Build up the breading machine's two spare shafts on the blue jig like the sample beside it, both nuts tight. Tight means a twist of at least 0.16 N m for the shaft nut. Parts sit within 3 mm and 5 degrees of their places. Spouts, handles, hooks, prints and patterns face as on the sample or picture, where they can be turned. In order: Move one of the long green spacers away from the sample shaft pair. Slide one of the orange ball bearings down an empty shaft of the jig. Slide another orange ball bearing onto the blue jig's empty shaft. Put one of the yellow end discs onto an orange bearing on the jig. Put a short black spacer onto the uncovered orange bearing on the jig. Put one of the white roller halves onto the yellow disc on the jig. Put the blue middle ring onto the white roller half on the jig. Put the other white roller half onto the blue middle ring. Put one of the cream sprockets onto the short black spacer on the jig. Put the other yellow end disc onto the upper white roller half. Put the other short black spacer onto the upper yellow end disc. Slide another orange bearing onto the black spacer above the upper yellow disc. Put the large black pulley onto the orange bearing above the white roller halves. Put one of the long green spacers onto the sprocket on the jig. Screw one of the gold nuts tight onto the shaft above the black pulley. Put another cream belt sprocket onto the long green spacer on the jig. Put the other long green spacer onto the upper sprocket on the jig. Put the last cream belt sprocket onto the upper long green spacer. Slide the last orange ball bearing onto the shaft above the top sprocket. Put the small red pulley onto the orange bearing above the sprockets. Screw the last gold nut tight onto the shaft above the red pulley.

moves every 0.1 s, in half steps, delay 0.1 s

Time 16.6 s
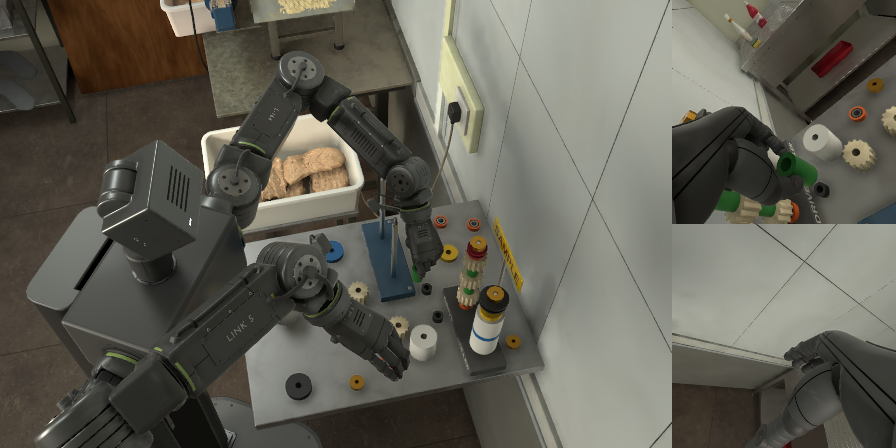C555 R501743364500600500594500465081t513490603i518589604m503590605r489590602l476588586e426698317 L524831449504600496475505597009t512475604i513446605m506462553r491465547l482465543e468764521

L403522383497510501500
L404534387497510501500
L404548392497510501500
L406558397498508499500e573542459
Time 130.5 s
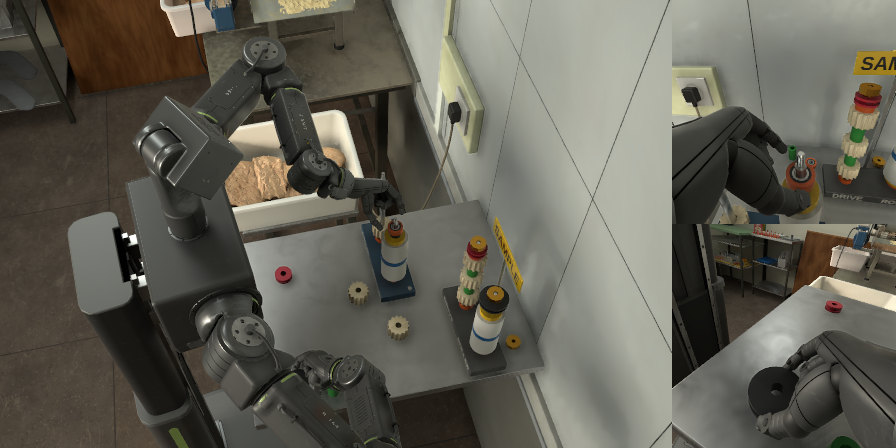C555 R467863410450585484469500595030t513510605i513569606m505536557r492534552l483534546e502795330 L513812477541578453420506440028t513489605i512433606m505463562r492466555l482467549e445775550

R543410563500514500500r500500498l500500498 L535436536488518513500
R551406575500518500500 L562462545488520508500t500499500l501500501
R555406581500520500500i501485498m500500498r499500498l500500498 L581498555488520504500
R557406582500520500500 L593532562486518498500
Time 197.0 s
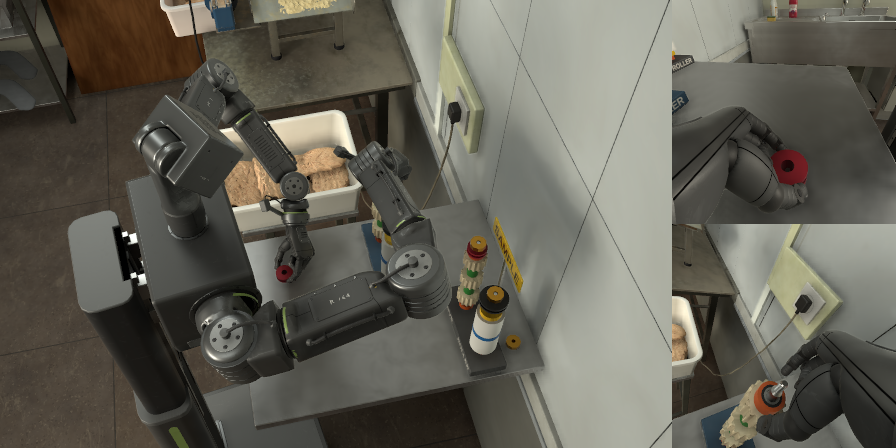C555 R512811498485598514565499576030t512510604i513568605m505537562r491534554l482533550e521758400 L454869477452578460436500577020t512483604i513438605m506463558r492466552l483467547e416795554

R536448428500494496500 L529420508500490500500t501492499i501508499m500500497r500500498l500500498
R548446405500492494500r500499501 L547404513500486500500t501494499i501506499r499500498l500500498
R555450386500492494500 L560394518500482500500t501493499i501507499m500500498r499500498
R557454376500490494500e499488370 L569390522499480502500t501491499i501509499m500499498r500499498l500499498
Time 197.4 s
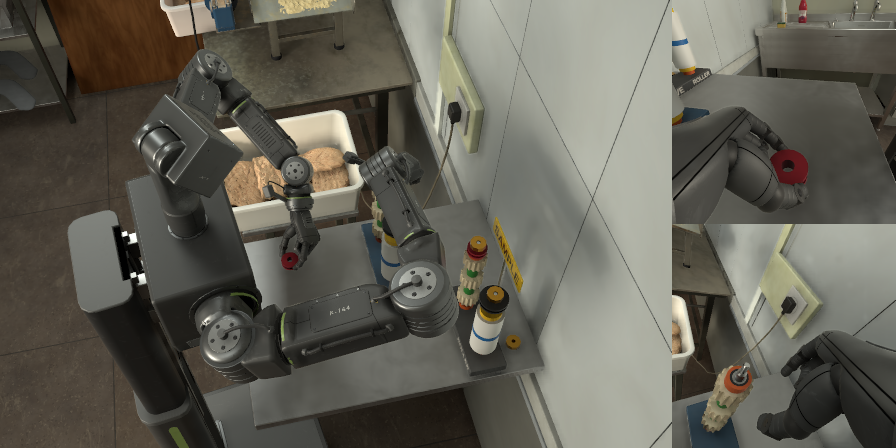C555 R519803484488598514562496578029t512511604i512568605m505537562r491534555l482533550e522754384 L460855479455578457431500572021t513484604i513437605m506463555r492466550l482466545e413789556

R558460370499490493500e491494364 L573388523500478500500t501489498i501511498e498460506
R558466368499490491500e482500365 L573386523500478500500t501488498i501512498m500499498e503462503
R556472368499490491500e475512366 L573386523500478500500t501487497i501514497r500499499l500499499e506464502
R557478366501490492500e468520368 L571386522500478500500t501485497i501515497
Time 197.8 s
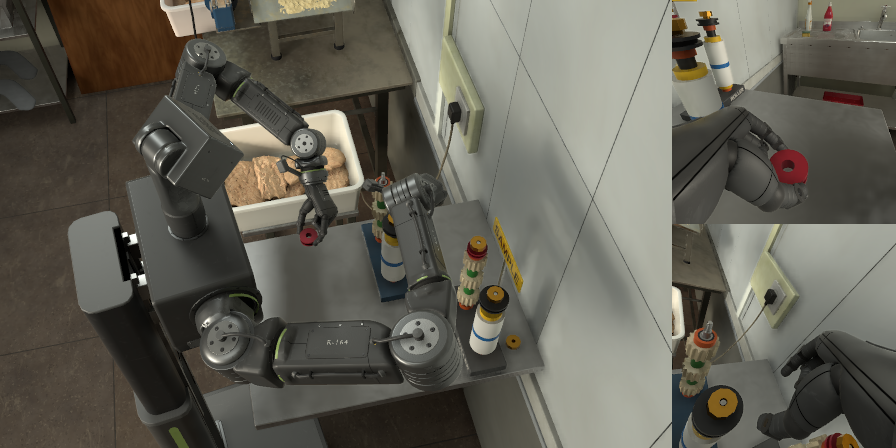C555 R529797464492599514557493582029t512511604i512568605m505537562r491534555l482533550e520753362 L473836483460578452423500564021t513483604i513438605m506462553r492465548l482465543e412782557

R558484364501490492500e461528374 L572384521499478502500
R560492365501490492500e454532380 L570384520498478499500r499499499
R560500365501488492500e450536391 L572384519498478499500
R562510365502488490500 L576390525498476499500
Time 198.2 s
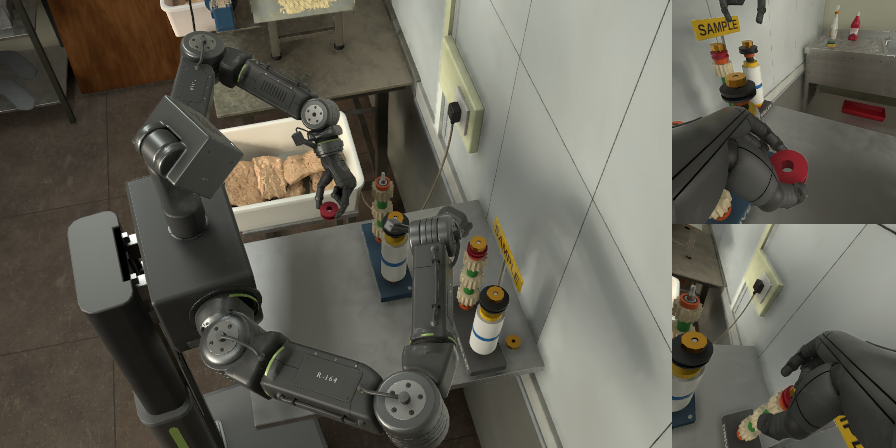C555 R538795442495599515552490585029t512511604i512568605m505537562r491534555l482533550e512758342 L485818487467578447415500553020t513483604i512438605m506462553r491464547l482465543e414778557

R565518369502488490500 L584400532500476500500
R569530375502488490500 L588424543500476500500
R575542381500488489500 L589450547500476500500
R580556394500488489500 L581478546500480500500
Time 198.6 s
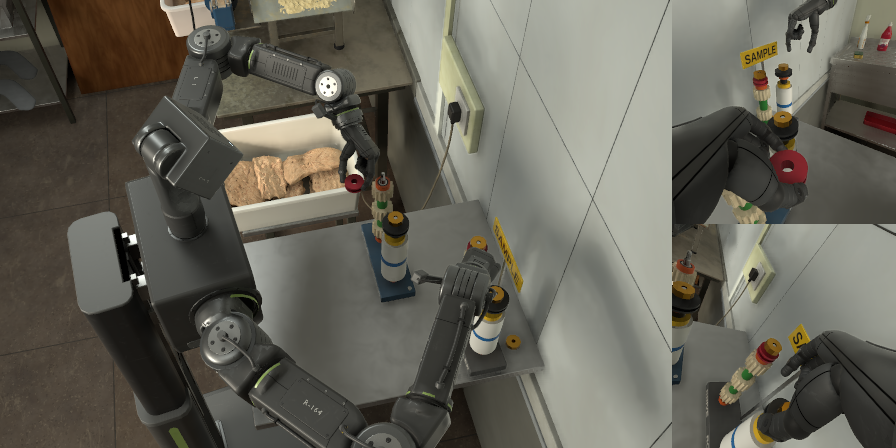C555 R550799421500599516545486588029t512511604i512568605m505537562r491534555l482533550e504766328 L499804493474578443409500542020t513483604i512438605m506462553r491464547l482465543e421775557

R585572407500488489500 L568496541500486500500
R587588430500486489500 L550506531500490500500
R587604451500486489500e518532520 L535508521
R579616481500486489500 L519506512t500488498i502512498
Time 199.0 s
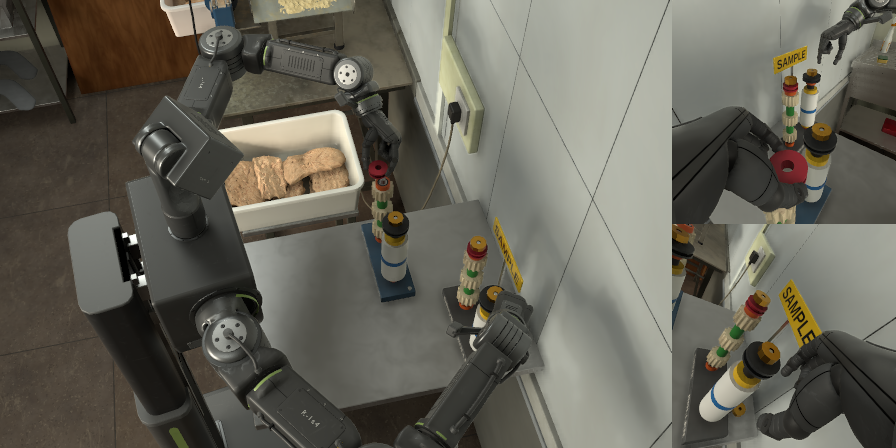C555 R564813408503598517537483591029t512511604i512568605m505537562r491534555l482533550e503772326 L510803499477578441406499535020t513483604i512438605m506462553r491464547l482465543e427775556

R569624505500486489500 Lt500493499i502508499
R557628530498486488500 L499502502501500498500t500494499i501506499m500500501
R544628551498486488500 Lr500500501l500501501
R531624567498488488500e547560580
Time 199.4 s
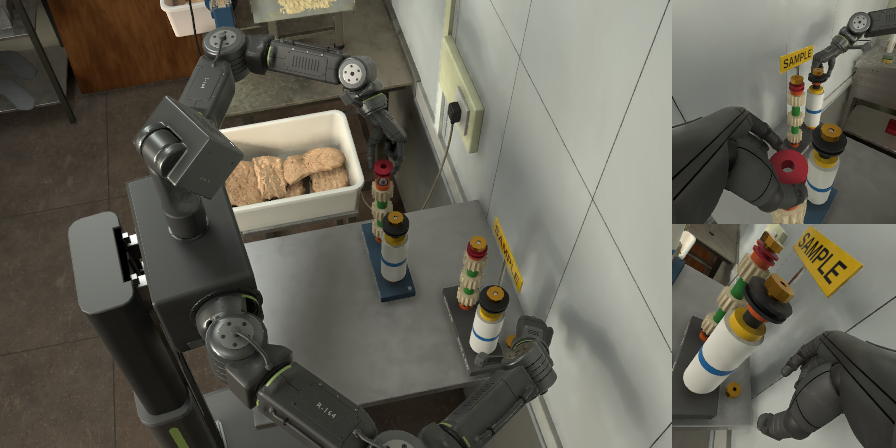C555 R575833410507598518529481594029t512511604i512568605m505537562r491534555l482533550e510780335 L511804499478578441406500535021t512484604i513437605m506462553r491464547l482465543e428775556

R521622576498488488500e541562584 Lm500500501
R513614579498490488500
R508606577497490490500
R502590568499492493500 L498498499
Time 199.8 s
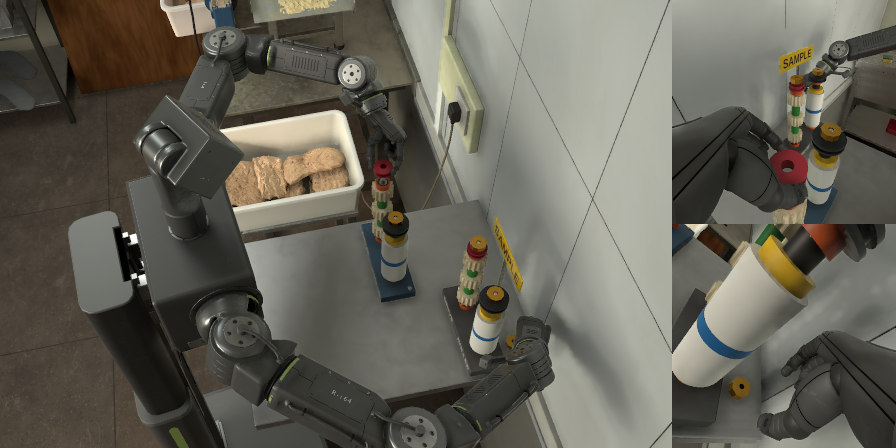C555 R579855423511598517521481596029t512511604i512568605m505537562r491534555l482533550e516790348 L511804499478578441406500535021t512484604i513437605m506462554r491464548l481466544e428775556

R499574556499494493500
R494556541
R494538526500496496500
R494522515
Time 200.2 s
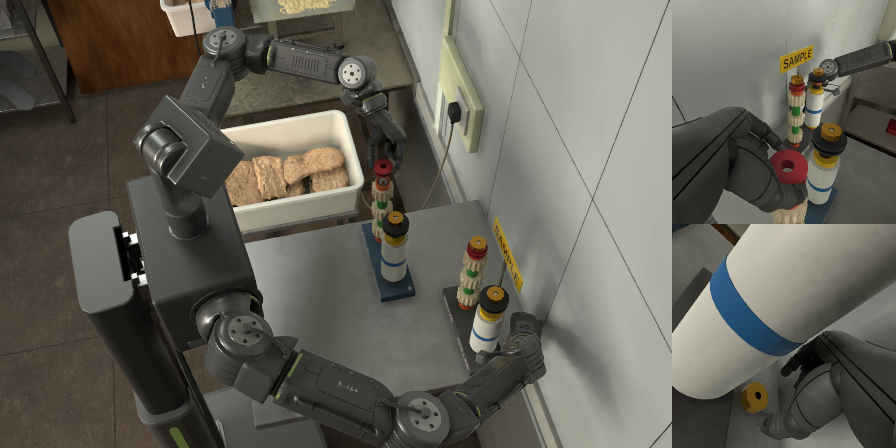C555 R579863430513598517519481596029t512511604i512568605m505537562r491534555l482533550e517798356 L511804499478578441406500535021t512484604i513437605m506462554r491464548l481466544e428775556

hold
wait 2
R498498499
hold
R498502499 L496500498
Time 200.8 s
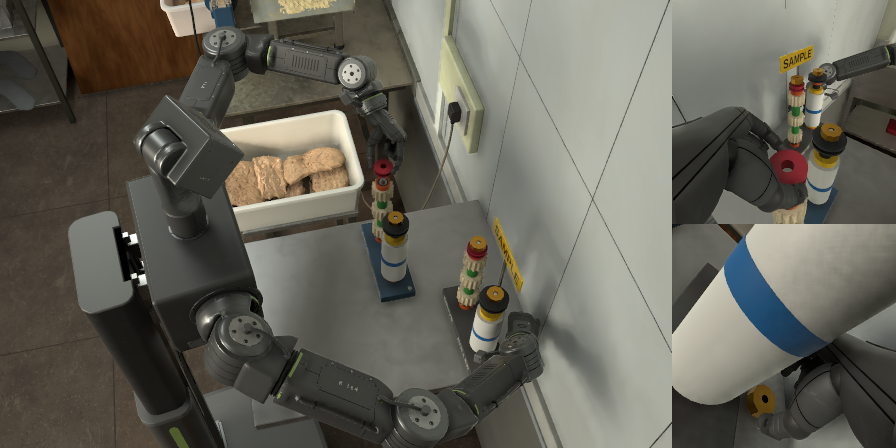C555 R579865431514598517518481596029t512511604i512568605m505537562r491534555l482533550e517799357 L511804499478578441406500535021t512484604i513437605m506462554r491464548l481466544e428775556

R498512499 L497502497
R496520498 L497506497
R496522498 L497512497
R499518497 L496518498
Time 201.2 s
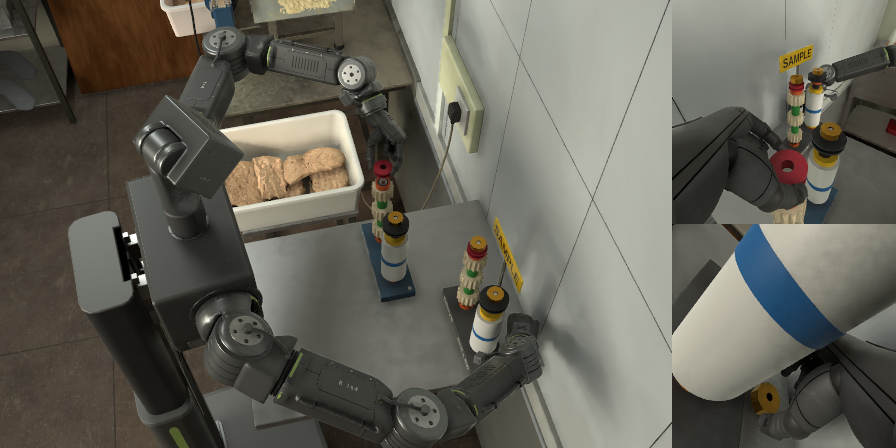C555 R579867431514598517518481596029t512511604i512568605m505537562r491534555l482533550e517801358 L511805499478578441406500535021t512484604i513437605m506462554r491464548l481466544e428775556

R498514499 L496522498
L498528499
R498502499 L498532499e507506499
L498534499e507506499
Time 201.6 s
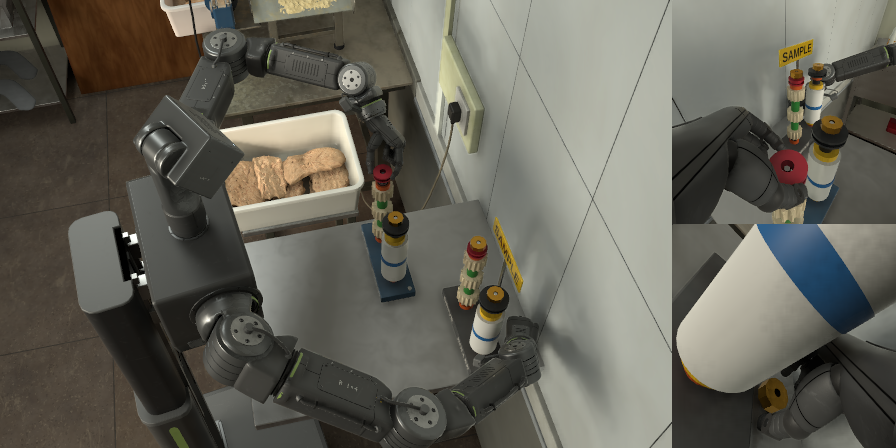C555 R579869431514598517518481596029t512511604i512568605m505537562r491534555l482533550e517802359 L511810499478578441406500535021t512484604i513437605m506462554r491464548l481466544e427777556

Re501494503 L498528499e504504500
L498520499
hold
hold
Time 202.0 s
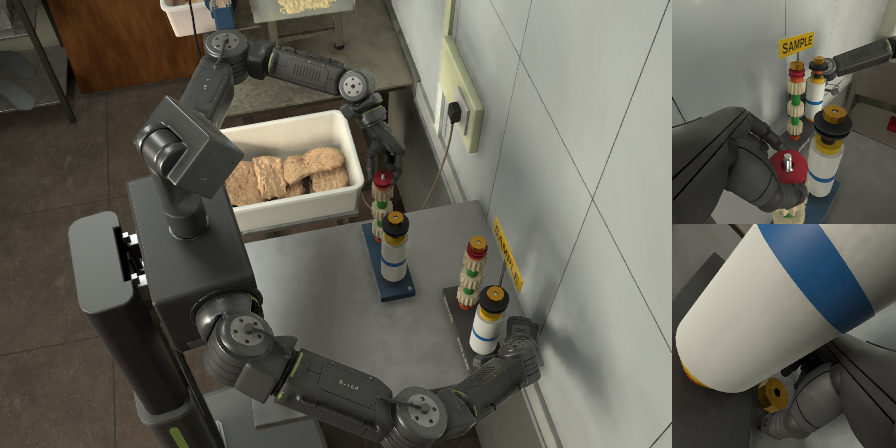C555 R579869431514598517518481596029t512511604i512568605m505537562r491534555l482533550e517801359 L511813499478578441406500535021t513484604i513437605m506462554r491464548l481466544e428777556

hold
Lt501492499i501508499
Lt501490498i501510498m500500499
Lt501489498i501511498r500500499l500499499
R497500501 L497500497t501487498i501512498
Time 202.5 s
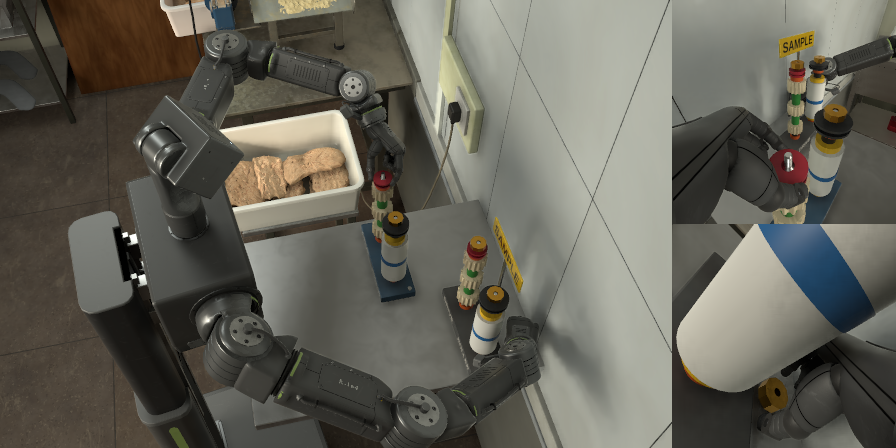C555 R579869431514598517518481596029t512511604i512568605m505537562r491534555l482533550e517801359 L511814499478578441406500535021t513483604i513438605m506462554r491464548l481465544e428777556

Lt500486497i501514497m500500499
Lt500485497
Li501515497
Lt501486497
hold
Rt500503500i500497500 Lt500489498i501511498
Rt500508500i500492500 Lt500496500i500504500
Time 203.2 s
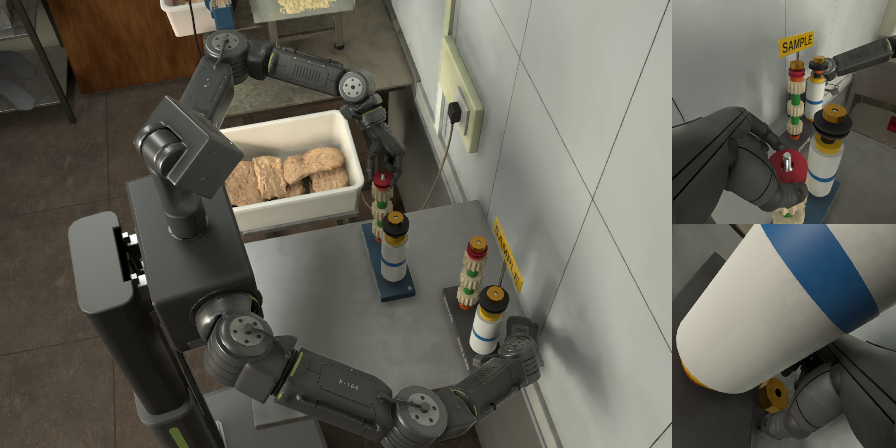C555 R579870431514598517518481596029t512511604i512568605m505537562r491534555l482533550e517801360 L511813499478578441406500535020t513483604i512438605m506462553r491464547l481465543e428777556

Rt500512500i500488500 L498498499t500501500i500499500
R498500499t500505500i500494500 Lt500501500i500499500
Rt501505499i501494499r500500499 L499496502t500502500i500498500
Rt501509498i502489497m500500497r500500498l501500498 L502492512t500502500i500498500
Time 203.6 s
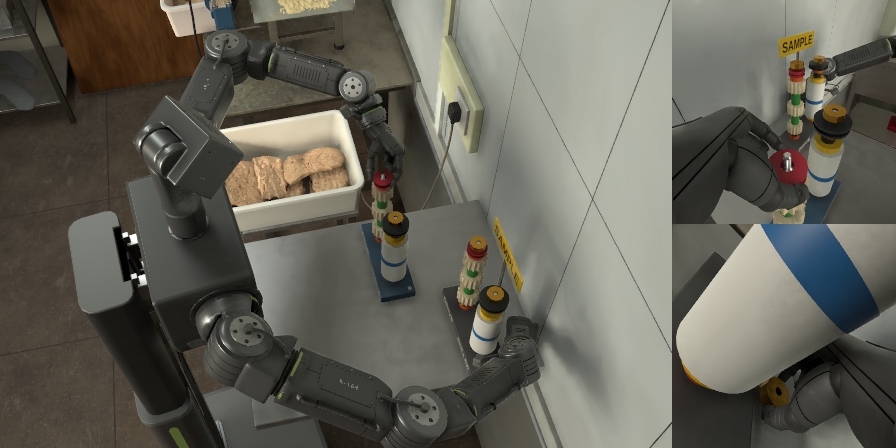C555 R579870431514598517518481596017t512519605i512559606m505537562r491534555l482533550e517801360 L511813499478578441406500535023t513485604i512436605m506462553r491464547l481465543e428777556

R497496497t501514497i502485496r500500497 L507488525498498499500t500506500i500495500m500500501r500501501l500500501
R499482493t501514497l501500498 L521488539497494501500i500495500m500501505r500501504l500500502
R500462485t501515496m500500497r500500498l501500498 L536490545496490500500m500502506r500501503l500501503
R501434472r500500498 L557496541495482502500m500501506r500501506l501502505
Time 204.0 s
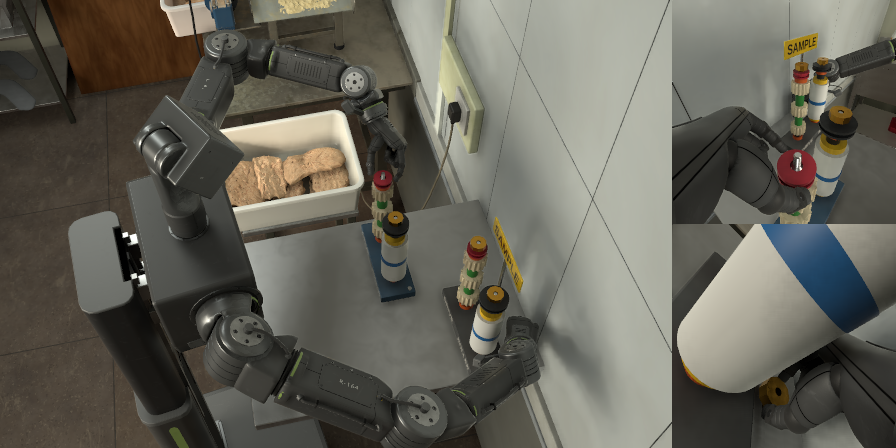C555 R579869430514598517518481596015t513519604i513557605m505537559r491534553l483533548e517800358 L513812504479577440406500534030t513490605i512431605m506463556r491465550l481465544e428777556

R499412461m500500497r500500498l500500498 L575500533493476501500t499501500m500500505r500501504
R496392446500502500500i502486496m500500497r500500498l500500498 L583504523493474501500r500501504l501500502
R493380439e488428430 L586504518491472501500r500500502l500500501e559504483
R488372435m500500498r500501498l500501498e483426430 L576504514491474501500l500500501
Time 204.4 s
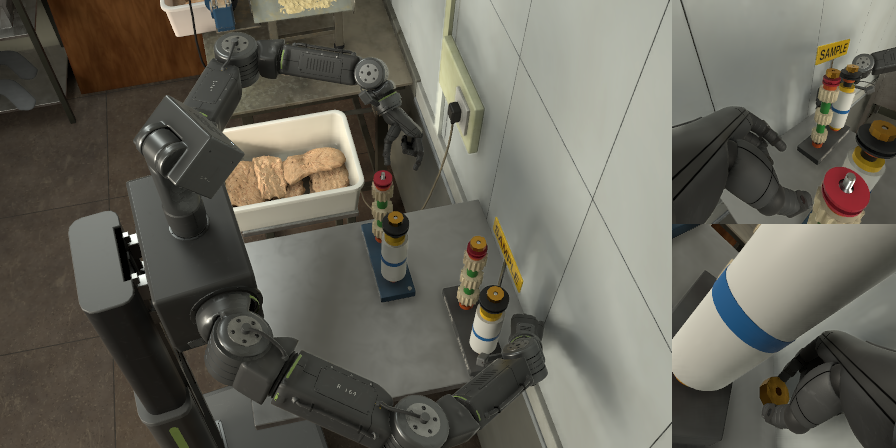C555 R579855424514598517518481596015t513520604i513557605m505537555r492533550l482533545e516791348 L525812509485574435402500522032t512491604i512430605m506464562r491467555l482466549e436779554

R482370434e476430432 L564502513494478500500
R478366437e472436437 L545502512496484500500
R472366441m500501499r500501499l500501499 L530500510498488499500
R466364447 L517500505
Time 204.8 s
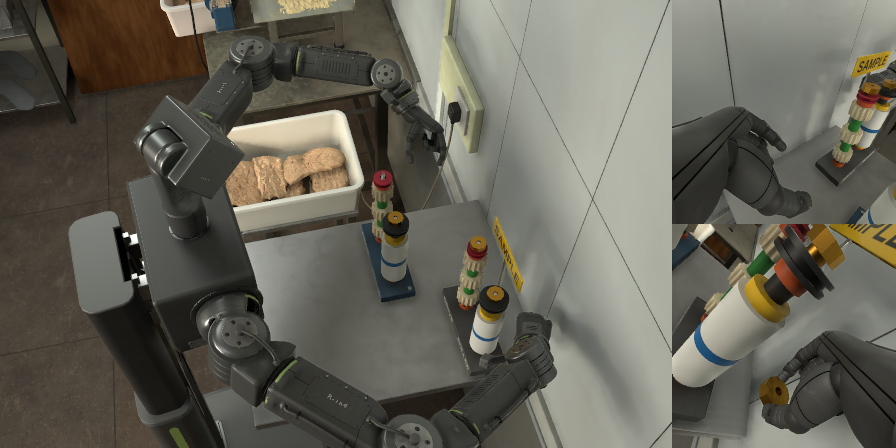C555 R577834414514598517519481596015t513520604i513557605m505537554r492534549l482534544e511779336 L536813511492572431401500511032t512491604i512430605m506463562r491466555l482467549e442779552

R458364455 L507498503
R448364470
R434368488i501486496r500501499l500501500
R419378512
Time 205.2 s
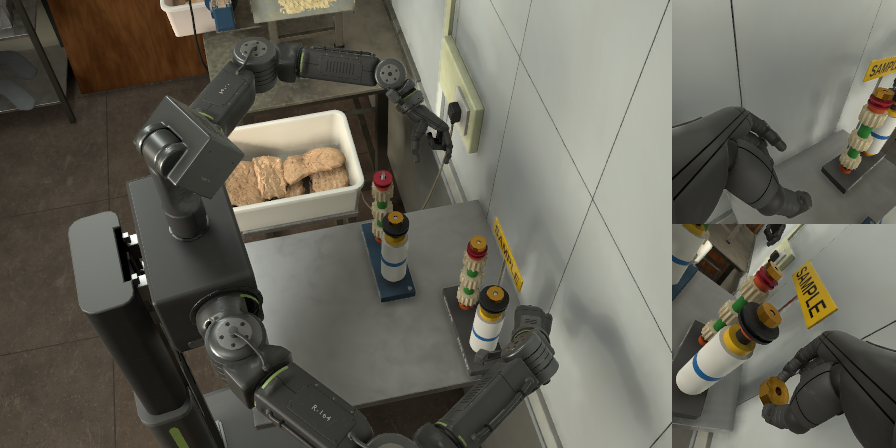C555 R570812407514598517519481596015t513520604i513557605m505538553r492535548l482534543e504772328 L538813512494571430400500508032t512491604i512430605m506463562r491466555l482467549e443779551

R408390536e478462480
R402408559500498500500
R400426580
R402446598
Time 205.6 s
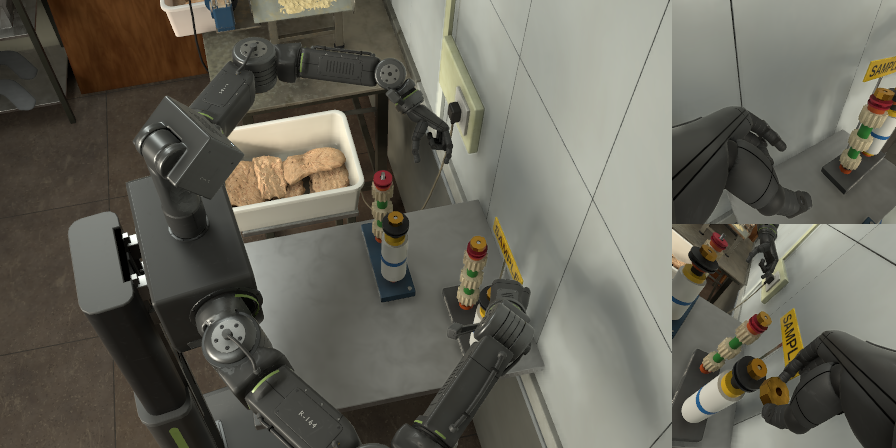C555 R556795413515598517519481596015t513520604i512557605m505538553r492536547l482535543e501767325 L538813512494571430400500508032t512491604i512430605m506463562r491466555l482467549e443779551

R407464611
R417482619e545464559
R426496628e551460575
R434508631
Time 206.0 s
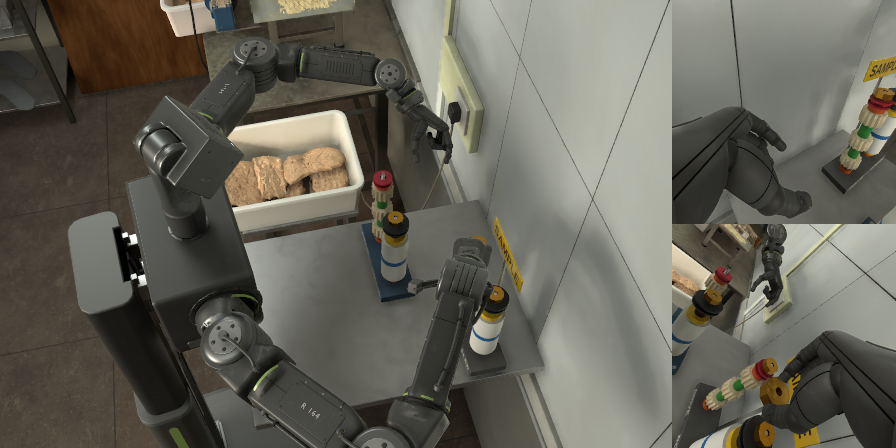C555 R542789431515598516518481596015t513520604i512557605m505538553r492536547l482535543e508761334 L538813512494571430400500508032t512491604i512430605m506463562r491466555l482467549e443779551

R440518631
R444526632
R445528633
R446530631e544486624
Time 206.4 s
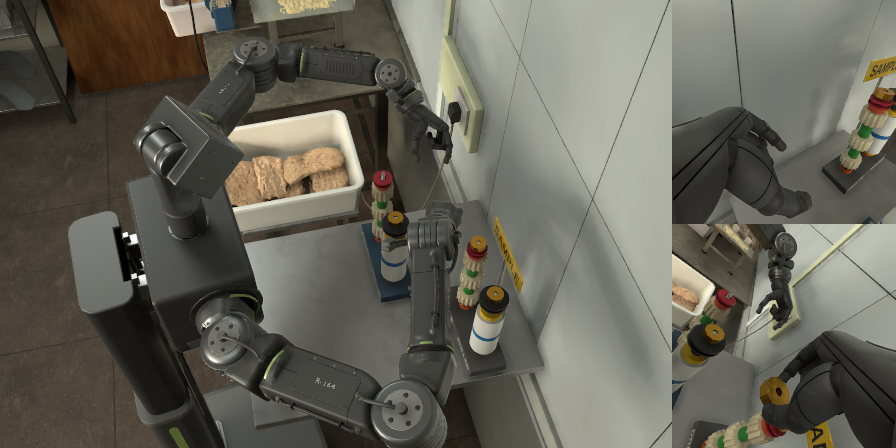C555 R532792453514598516518481597015t513520604i512557605m505538553r492536547l482535543e517757351 L538813512494571430400500508032t512491604i512430605m506463562r491466555l482467549e443779551

R444530631e537490632
R442530630e527494639
R439528628e519500638
R440526620e510508634
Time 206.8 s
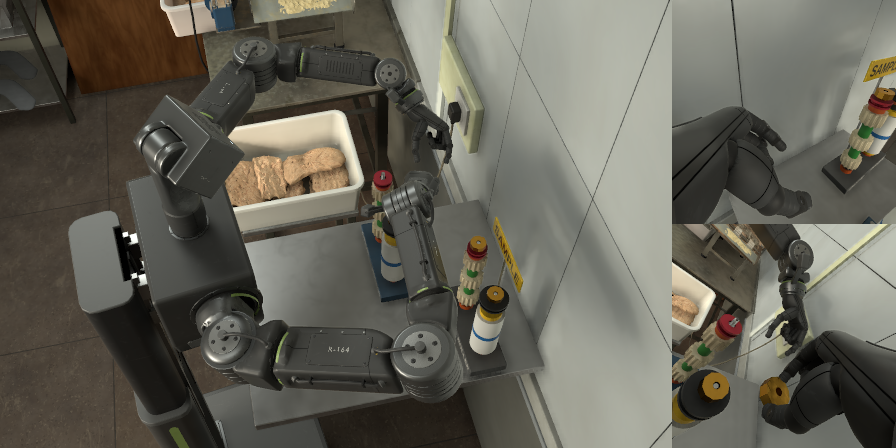C555 R524797474514598516518481597015t513520604i512557605m505538553r492536547l482535543e522755373 L538813512494571430400500508032t512491604i512430605m506463562r491466555l482467549e443779551

R442522610e501508624
R449518594502500501500e495510606
R454514576e491510589
R463512554e492508562
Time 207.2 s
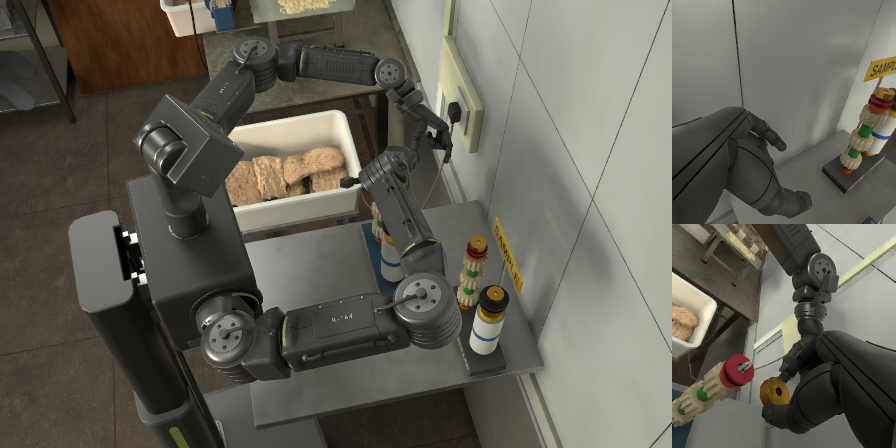C555 R515801493514598516518481597015t513520604i512557605m505538553r492536547l482535543e522756391 L538813512494571430400500508032t512491604i512430605m506463562r491466555l482467549e443779551

R472508536
R484504517
hold
hold
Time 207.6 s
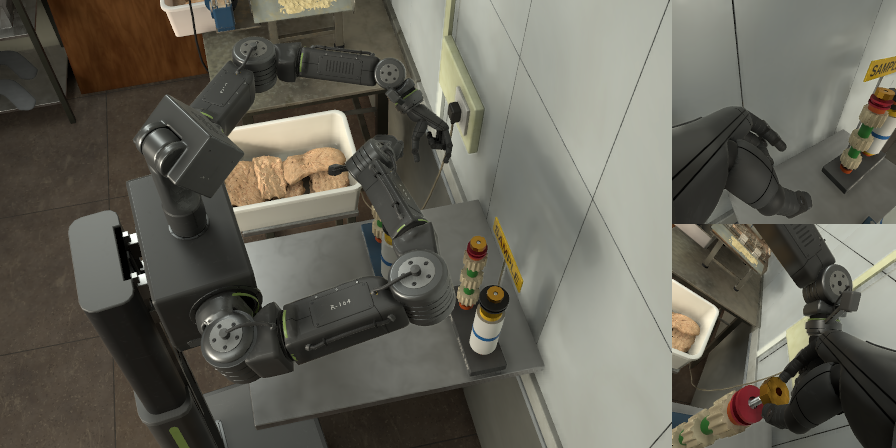C555 R511803499514598517518481596015t513520604i512557605m505538553r492536547l482535543e521756397 L538813512494571430400500508032t512491604i512430605m506463562r491466555l482467549e443779551

hold
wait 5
R500500496
R500502496
R500506496
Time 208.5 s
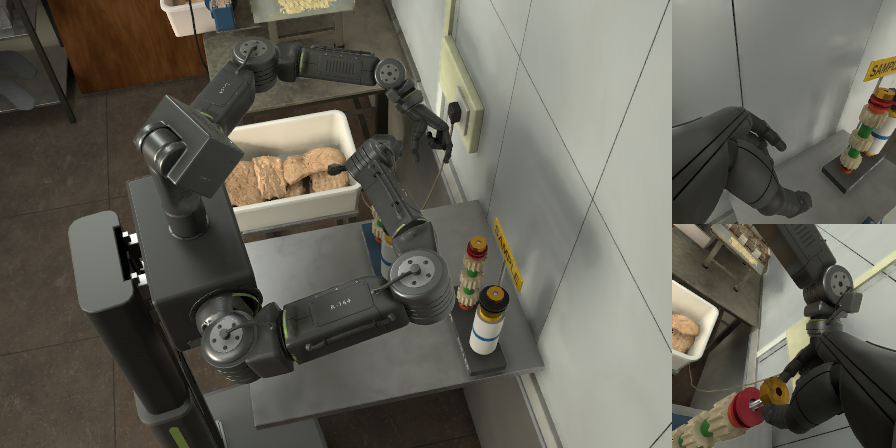C555 R511803499514598517518481596015t513520604i512557605m505538553r492536547l482535543e521757396 L538813512494571430400500508032t512491604i512430605m506463562r491466555l482467549e443779551

R499508497
R499510497t500515496
R499512497
R497512497
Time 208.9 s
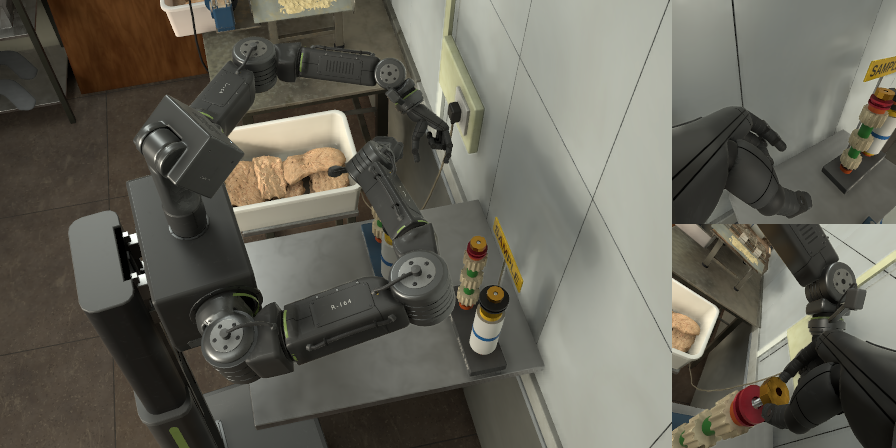C555 R511805499514598517518481596015t512520604i512557605m505538553r492536547l482535543e521758397 L538813512494571430400500508032t512491604i512430605m506463562r491466555l482467549e443779551

R497514497
R499516497
R499520497
Rt502512497
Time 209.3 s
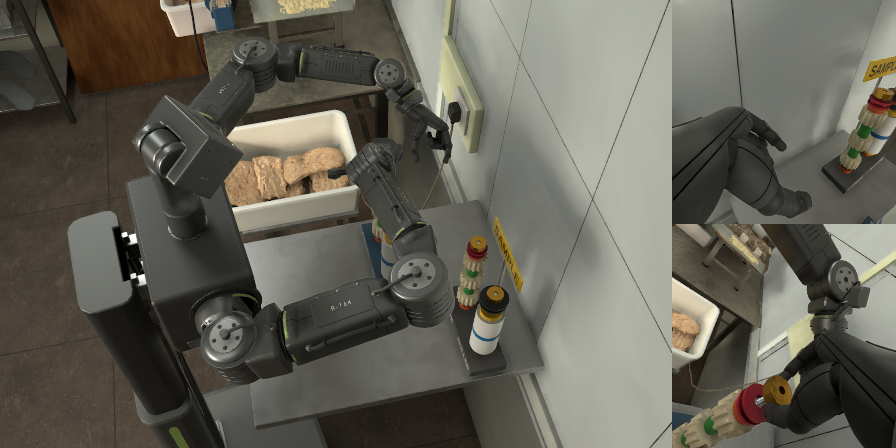C555 R511806499514597517518480596014t511522603i512559605m505538553r492536547l482535543e522759397 L537812512494571430400500508032t512491604i512430605m506463562r491466555l482467549e443779551

R501498498
hold
hold
R497492497t501515496
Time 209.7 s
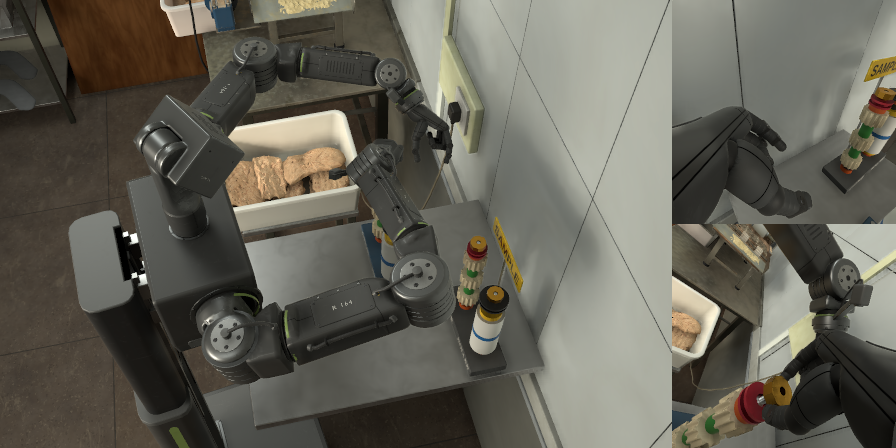C555 R511806499514598517518481596015t512519604i512557605m505538553r492536547l482535543e522759397 L538813512494571430400500508032t512491604i512430605m506463562r491466555l482467549e443779551

hold
hold
R499500497499500497500
R499504497497500497500
R497504497495500496500
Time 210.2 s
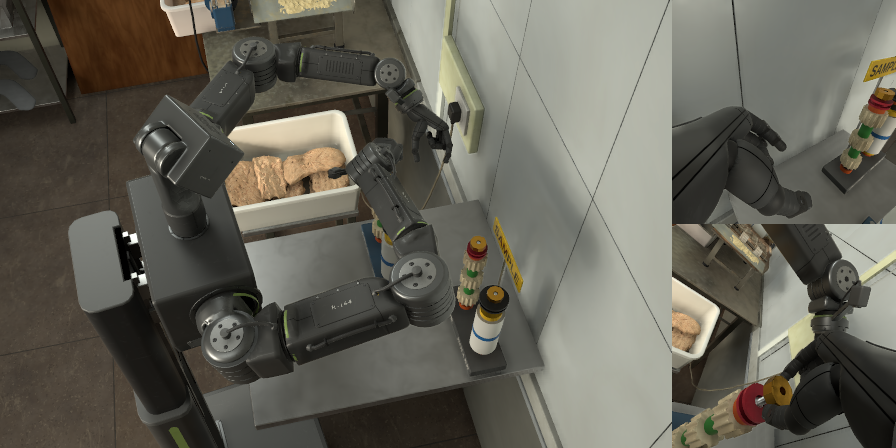C555 R511806499514598516518481597015t512520604i512557605m505538553r492536547l482535543e522758397 L538813512494571430400500508032t512491604i512430605m506463562r491466555l482467549e443779551

R497506497493500495500
hold
hold
hold
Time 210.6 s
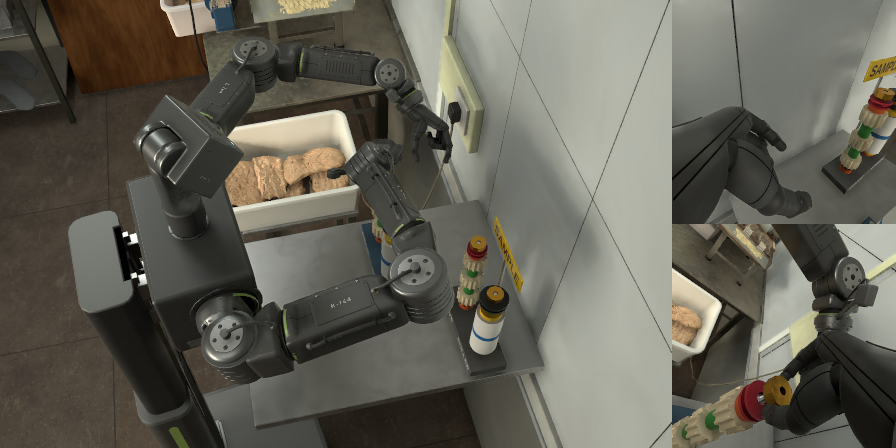C555 R511807499517598513518484597015t512520604i512557605m505538553r492536547l482535543e521758398 L538813512494571430400500508032t512491604i512430605m506463562r491466555l482467549e443779551

hold
R497496497
R499490497
R499486497
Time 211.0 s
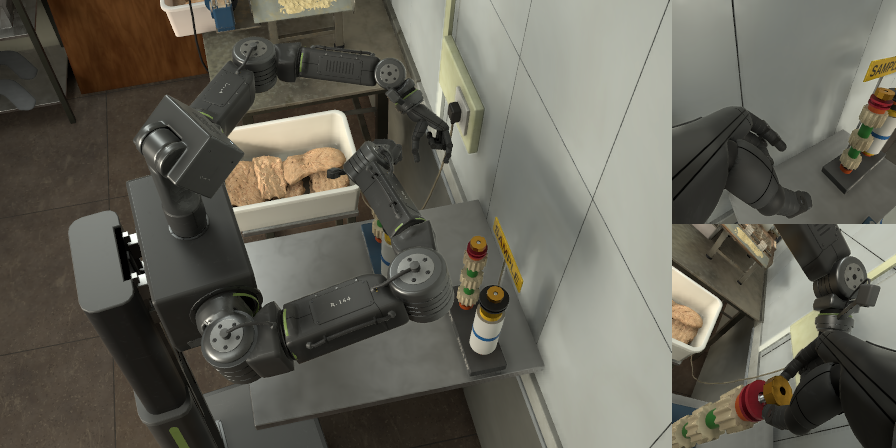C555 R511806499517598513518484597015t512520604i512557605m505538553r492536547l482535543e521758398 L538813512494571430400500508032t512491604i512430605m506463562r491466555l482467549e443779551

R499488497
R496492498
R496498498
R495500496
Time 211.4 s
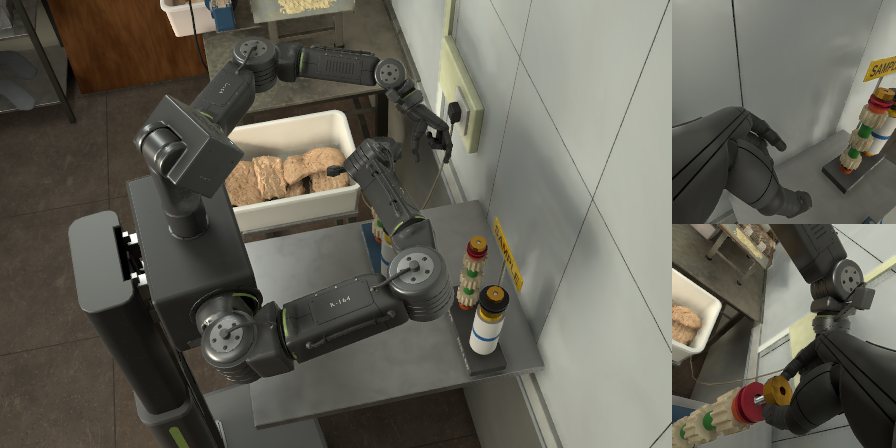C555 R511805499517598513518484597015t512520604i512557605m505538553r492536547l482535543e521757398 L538813512494571430400500508032t512491604i512430605m506463562r491466555l482467549e443779551

hold
hold
R500500496
hold
R502504496
